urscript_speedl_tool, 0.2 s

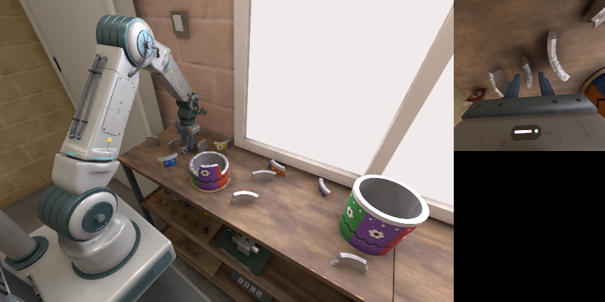R -194 537 773, -13 99 5, 75 14 -65, 38. Camera 579, -1 60 80, 100 2 0

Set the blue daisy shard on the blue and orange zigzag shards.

speedl(in_tool([0.002, 0.000, 0.059, 0.00, 0.00, 0.00]), a=5)
rq_move(167)
